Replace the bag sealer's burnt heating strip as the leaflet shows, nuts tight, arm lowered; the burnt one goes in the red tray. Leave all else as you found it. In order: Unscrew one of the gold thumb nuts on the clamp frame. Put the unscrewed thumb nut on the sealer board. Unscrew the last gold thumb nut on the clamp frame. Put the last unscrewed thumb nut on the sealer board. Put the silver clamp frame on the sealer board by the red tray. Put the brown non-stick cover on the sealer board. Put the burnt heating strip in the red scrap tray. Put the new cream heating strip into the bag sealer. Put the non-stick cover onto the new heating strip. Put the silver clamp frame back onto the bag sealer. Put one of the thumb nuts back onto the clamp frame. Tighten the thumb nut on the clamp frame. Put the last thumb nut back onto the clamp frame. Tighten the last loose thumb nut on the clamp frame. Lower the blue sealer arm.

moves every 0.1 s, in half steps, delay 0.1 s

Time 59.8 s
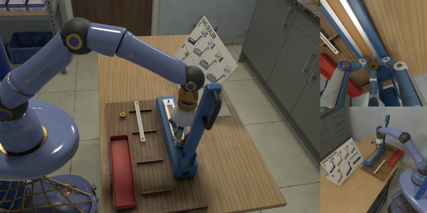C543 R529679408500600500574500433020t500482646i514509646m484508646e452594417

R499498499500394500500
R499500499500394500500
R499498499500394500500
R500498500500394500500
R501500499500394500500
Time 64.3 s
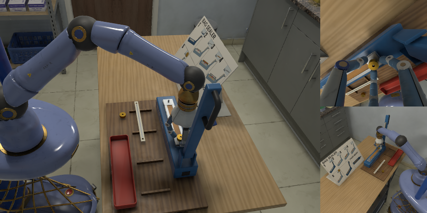C543 R529679408500600501413500451032t500476647i521512647m480512646e453597428

R500500500
hold
hold
Rt500503500i497498500m502499501
R500500500500496500500t500506500i495497500m504497501
R500500500500494500500i495497500m504497500
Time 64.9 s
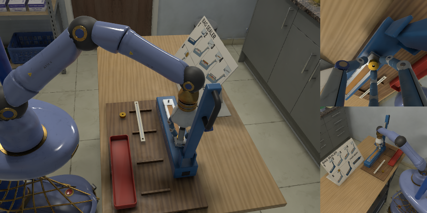C543 R529679408500600501405500468031t500477647i521512647m480512647e453598429

R500498500500494500500t500506500i495497500m505496500
R499498499500486500500t500501499i495497499m502499499
R499500499500472500500t500505498i494497497m507496497
R500500500500440500500t500511494i487492492m515492492
R500500500500410500500t500517492i481489488m521489488
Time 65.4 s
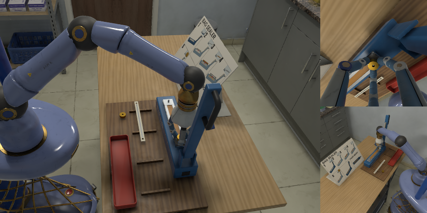C543 R529679408500600500410500455022t500481647i516509647m482509647e453598429

R500498500500396500500t500517491i480488487m522489487
R500498500501394499500i481489488
R499498499501394499500
R499498499500394500500t500516492
R499498499500394500500m520488488
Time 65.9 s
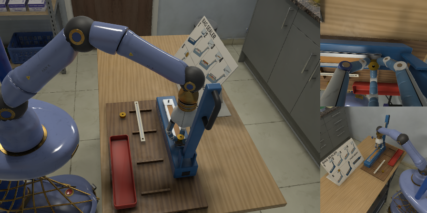C543 R529679408500600500483500402020t500482646i515508646m484509647e452595423

R499498499501394499500
R499498499501394499500
R499498499500394500500
R499498499500394500500
R500498497501394501500
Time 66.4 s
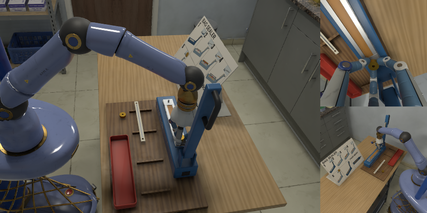C543 R529679408500600500574500433020t500483646i515509646m484509646e451593417

R500498497501394501500e501502484
R501498499500394500500
R500498500500394500500
R501498499500396500500
R500498500501394499500
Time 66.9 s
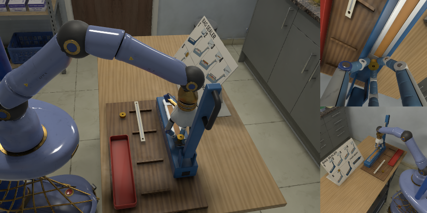C543 R529679408500600500597500526019t500483646i515508646m484509646e451593411

R500498500501394499500
R500498500500394500500
R500498500500394500500
R500498500501394501500
R500498500501394501500
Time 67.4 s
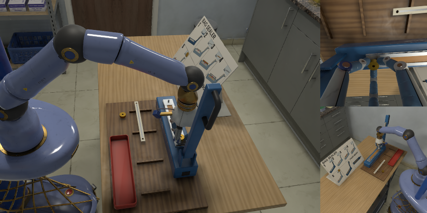C543 R529679408500600500530500595020t500483646i515508646m484509646e451593405

R501498501501394499500
R501498501501402499500
R500498500500440500500
R500498500500478500500
hold
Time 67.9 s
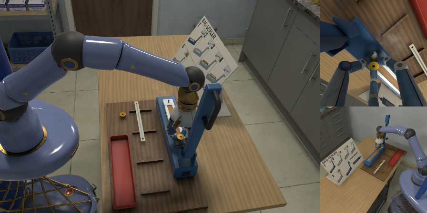C543 R529679408500600500447500585020t500483646i515509646m484509646e451594400

hold
R501498501500504500500t500512495i485491492m515491492
R501498501500506500500t500504499i495497498m505497498
R500498500500512500500t500499500i500501500m499500500
R500498500500526500500i500501500m499500500
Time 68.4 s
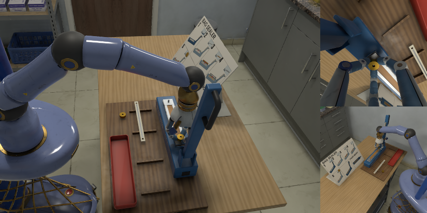C543 R529679408500600500447500585021t500482647i516508647m485510647e451594400

R499500501500558500500t500498499i501501499m498500499
R499500501500590500500t500498499i501501499m498500499
R500500500499604501500t500497500i502502500m496502500
R500500500499606501500t500497500i502502500
R500500500500606500500t500498500i502502500
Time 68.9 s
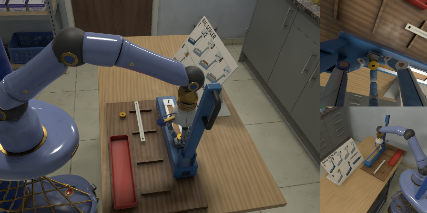C543 R529679408500600500507500600027t500479646i519510646m481511646e451594404

R500498500500606500500t500499500
R501498499500606500500
R501500499499608501500
R499500499499608501500
R499500501500606500500
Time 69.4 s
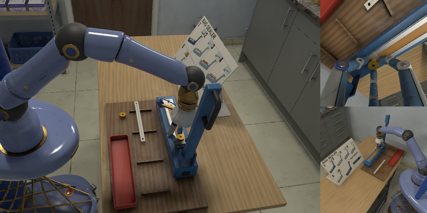C543 R529679408500600500588500547031t500477646i520512646m479512647e451593409

R500500500500606500500
R500498500500606500500
R500500500500606500500
R499500499499606501500
R499500499499608501500
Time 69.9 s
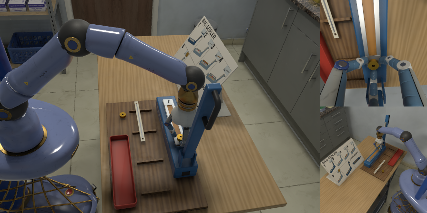C543 R529679408500600501587500451031t500477646i521512646m479512647e451594415

R500500500499606499500e501504531
R500498500499606499500
R500498500500606500500
R500500500500606500500
R500500500499606501500
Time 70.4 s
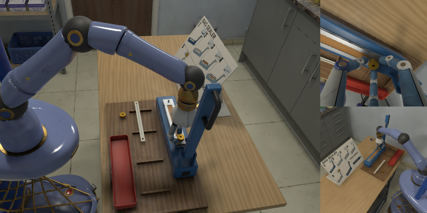C543 R529678408500600501504501400031t500477646i521512646m479512647e452595422

R500500500499606501500
R500500500500606500500
R499500499499606499500
R500500500500600500500
R500498500500562500500
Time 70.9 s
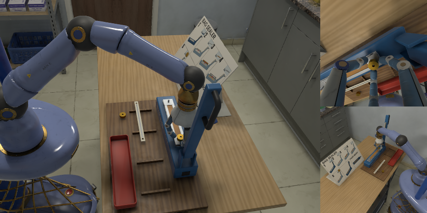C543 R529679408500600500418500443031t500477646i521512646m479512647e453597428

R501498499500522500500
R500500500
hold
Rt500502500i498499500m502498500
R500500500500498500500t500504500i496498500m504497500
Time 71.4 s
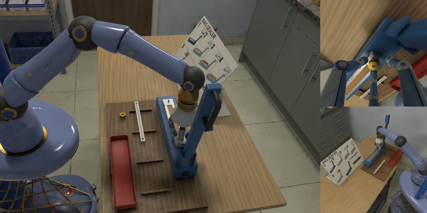C543 R529679408500600501405500468032t500477646i521512646m479512647e453598429

R500500500500496500500m504497500
R499498499500494500500t500504500i496498500m505498500
R499498499500494500500t500504500i496498500m500500499
R500500500500486500500t500499500i496498500m500500499
R500500500500472500500t500503499i497498498m506497498
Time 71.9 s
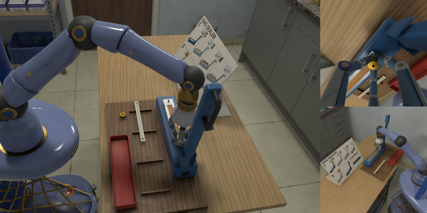C543 R529679408500600501407500465023t500481647i516510647m482510647e453598429

R500500500500440500500t500508496i490494494m514493494
R500500500500410500500t500512494i487491492m517491492
R500498500500396500500t500512494i486491492
R500498500500394500500t500513494i485490491m518491491
R500498500501394499500t500515493i483489489m519490489
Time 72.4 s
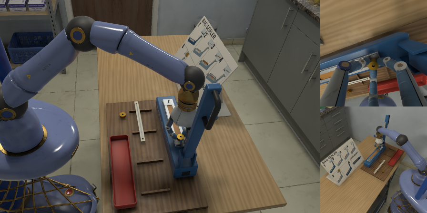C543 R529679408500600500446500416020t500482646i515509646m484509646e452596425

R500498500501394499500i482488489m520489489
R500498500500394500500
R500498500500394500500
R500498500501394501500
R499498499501394501500
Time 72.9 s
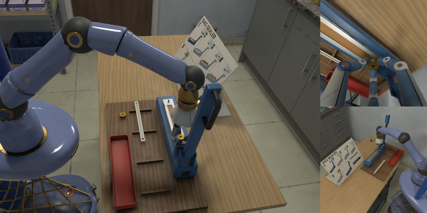C543 R529679408500600500542500409019t500482646i514509646m484508646e452594419

R499498499501394499500e498496484
R499498499501396499500
R500498500500394500500
R500498500500394500500
R499498499500394500500
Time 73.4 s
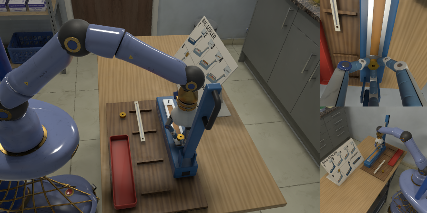C543 R529679408500600500599500486019t500482646i515508646m485508646e451594414

R499498499501394501500
R500498500501394501500
R500498500501394499500
R500498500501394499500
R500500500500394500500
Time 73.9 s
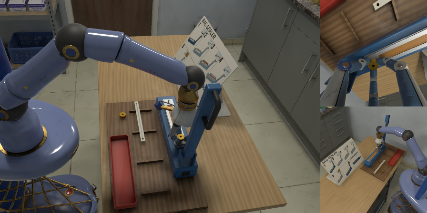C543 R529678408500600500565500576019t500482646i515508646m485508646e451593408

R500500500500394500500
R500498500500394500500
R500498500500394500500
R500498500501402499500
R500498500501440499500
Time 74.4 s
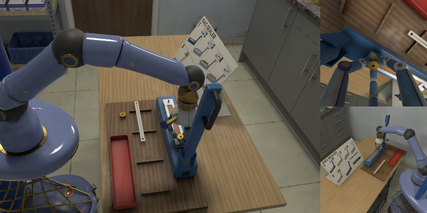C543 R529678408500600500470500596019t500482646i515508646m485509646e451594402

R500500500500478500500t500516492i482487488m518489489
hold
hold
R500498500500504500500t500510495i488492493m512493494
R500498500500506500500t500503498i496497498m504497498
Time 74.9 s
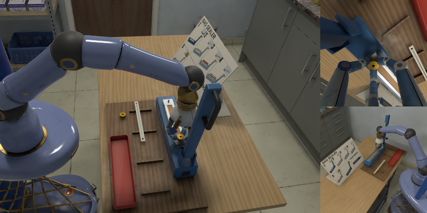C543 R529678408500600500446500584019t500482646i515508646m485509646e451594400

R500500500500512500500t500499500i500501500m499500500
R501500499500526500500t500499500i501501500m499500500
R501500499500558500500t500499500i501501500m498501500
R500500500500590500500t500498500i501501500
R500500500499604501500t500497500i501502500m498501500
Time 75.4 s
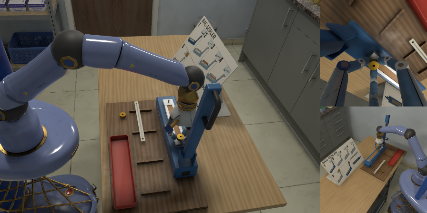C543 R529678408500600500468500595025t500480646i518509647m483510647e451594401

R500498500499606501500t500498500
R500500500500606500500i502501500m497501500
R500500500500606500500t500499500i502501500
R500498500500606500500
R500498500500606500500
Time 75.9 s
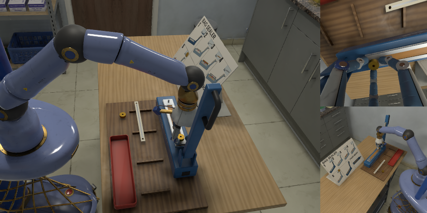C543 R529678408500600500562500578030t500477646i520511647m480511647e451593407

R500500500500608500500
R500500500500608500500
R500500500500606500500
R499498499500606500500
R500500500499606501500e502504530
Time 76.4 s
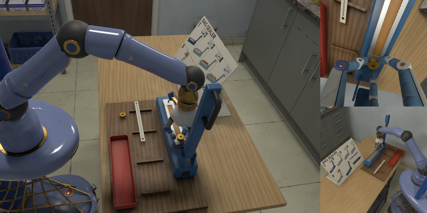C543 R529678408500600500599500489031t500476646i521511647m479511647e451593413

R500500500499606501500
R500500500500606500500
R499500499500606500500
R500498500500606500500
R500498500499608499500
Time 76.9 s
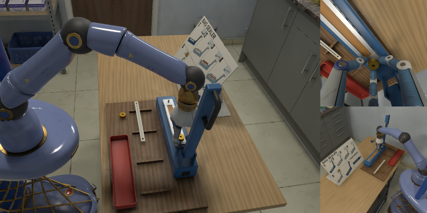C543 R529678408500600501544501410031t500476646i521511647m479511647e452595419

R500500500497606500500
R500500500499606501500
R500500500500606500500
R500500500500606500500
R500500500500606500500
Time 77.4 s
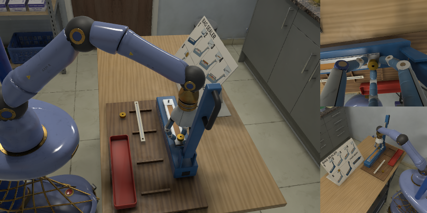C543 R529678408500600500447500415032t500476646i521511647m479511647e452596425

R500500500500600500500
R499498499499562499500
R500498500499522501500
R500500500
hold
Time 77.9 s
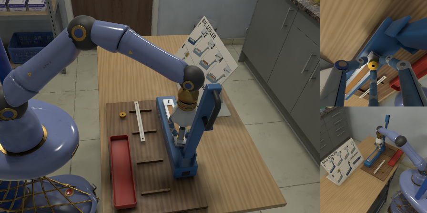C543 R529678408500600500405500468032t500476646i521511647m479511647e453598429

Rt500502500i497499500m503499500
R500500500499498499500t500504500i495498500m505498500
R500500500500496500500
R500498500500494500500t500504501i495497500m502499500
R500498500500492500500t500504501i495497500m500500499
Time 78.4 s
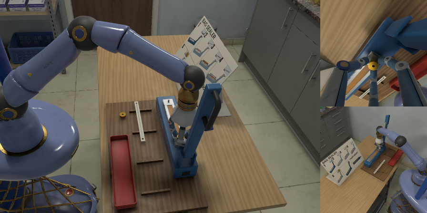C543 R529678408500600500406500467025t500480646i517510647m482510647e453598429

R500500500501486499500t500502499i496498498m505497498
R500500500501472499500t500507496i489494494m513492494
R500500500500440500500t500511494i486491491m517490492
R500500500500410500500m516492492
R500498500500396500500t500511495m517493492
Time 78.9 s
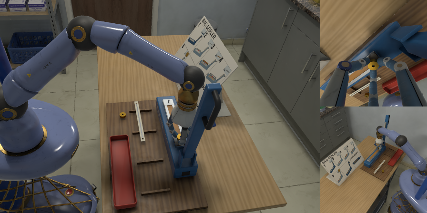C543 R529678408500600500418500443021t500481646i514510646m483508646e453597427

R500498500500394500500t500512494i485489491m519492491
R500498500500394500500t500514493i483488489m520491489e498494484
R500498500501394499500m521490488
R500498500501394499500
R499498499500394500500i482488489
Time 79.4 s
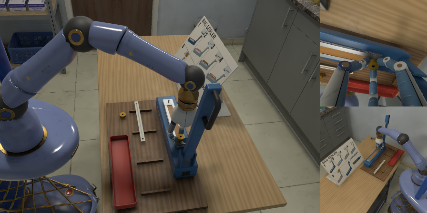C543 R529678408500600500503500400020t500482646i514509646m484508646e452595422

R499498499500394500500
R499498499501394501500
R499498499501394501500
R500498500500394500500
R499498499500394500500t500515492m520491489
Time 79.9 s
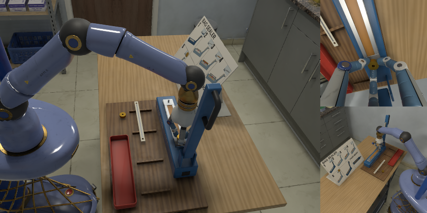C543 R529678408500600500586500449020t500482646i515509646m484508646e451594416

R499498499500394500500
R500498500501394499500
R500498500503394500500
R500498500501396501500
R500498500500394500500
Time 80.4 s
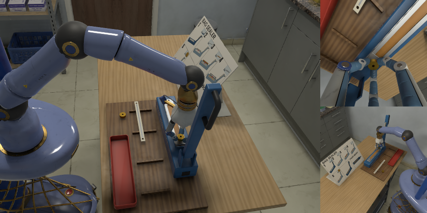C543 R529678408500600500589500545020t500482646i515509646m484509646e451593409

R500498500500394500500
R500498500500394500500
R500498500501394499500
R500498500501394499500
R500498500500394500500e500504486
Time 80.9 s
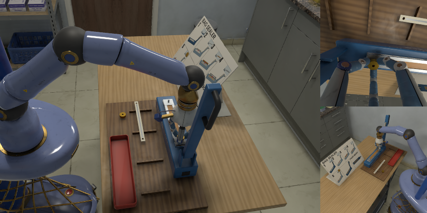C543 R529678408500600500511500599020t500482646i515509646m484509646e451593403

R500498500500402500500
R500498500500438500500
hold
Rt500512494i484489490m517492491
Rt500510495i487491492m514494493
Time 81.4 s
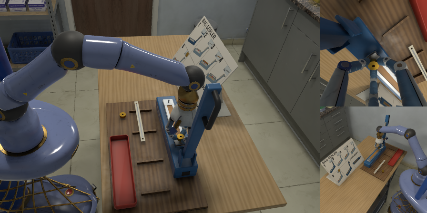C543 R529678408500600500446500584020t500482646i515509646m484509646e451594400

Rt500507497i490493495m510495496
Rt500503499i496498499m504498499
R500498500500504500500t500500499i500501500m499500500
R501500501500512500500t500499500i501501500
R500500500500524500500t500499499m499501499
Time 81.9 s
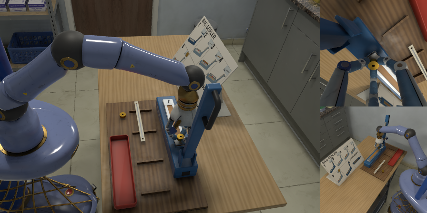C543 R529678408500600500447500585022t500481646i516509647m483510647e451594400

R500500500500556500500t500498500i501501499m498501499
R500500500500586500500t500498500i501501499
R500500500500598500500m498501500
R499500499499600501500i503501500
R500498500499600501500i502501500m498501500
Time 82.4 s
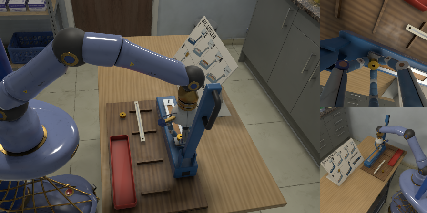C543 R529678408500600500504500600027t500478646i518511646m481511646e451594404

R500498500500600500500t500499500
R500500500500600500500i501501500
R500500500500602500500t500499501m499500501
R500500500500602500500
R500498497500600500500
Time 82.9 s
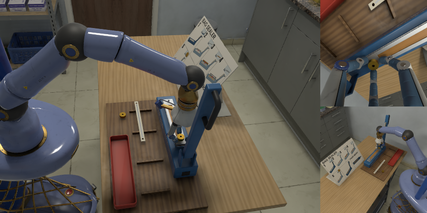C543 R529678408500600500584500555031t500477646i521512646m479512646e451593409

R501498499499600501500
R500500500499592501500
R500500500500558500500
R499500499
hold
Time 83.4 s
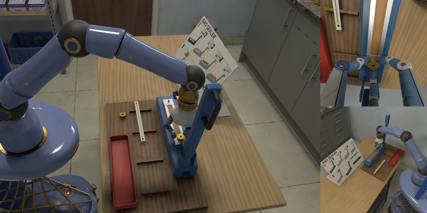C543 R529678408500600500597500477032t500476647i521512646m479512647e451594414

hold
Rt500503500i498499500m503499500
R500500500500496500500t500506500i496498500m505498500
R500500500500494500500m505497500
R500498500500494500500t500506500i496498500m505497500
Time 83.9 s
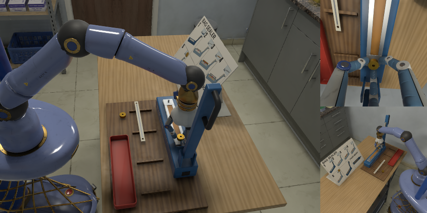C543 R529678408500600500597500477026t500480647i519511646m482510647e451594414

R500498500500486500500t500500499i496498500m505497499
R500500500500472500500t500502499i500499500m502499499
R500500500500442500500t500509496i493495496m509495495
R500500500500416500500t500515494i486491492m516492491
R500500500500404500500t500515494i485490492m517491491
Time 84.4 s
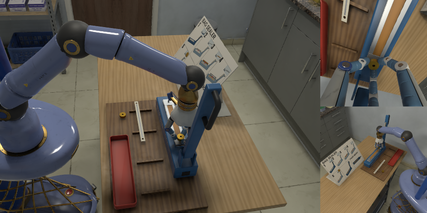C543 R529678408500600500599500511021t500482647i516510646m484509647e451593412

R500498500501402499500t500515493i484490491m518490490
R501498501501400499500t500516492i482489489m520488488
R501498501500400500500t500517491i481488488
R500498500500402500500m520488488
R499500501500402500500
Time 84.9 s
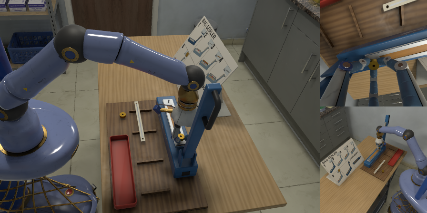C543 R529678408500600500550500586019t500483647i516509646m485509646e451593406

R499500501500400500500e500500486
R500500500500400500500
R500500500501402499500
R499498501503408500500
R499496501500442500500
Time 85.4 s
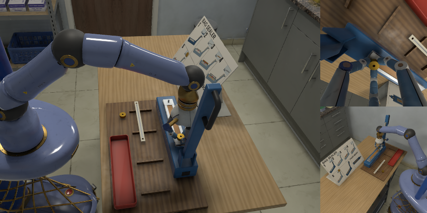C543 R529678408500600500461500592019t500483646i516509646m485509646e451594401

R500494500500480500500
R500488500
R500486500
R500484500
R499482499
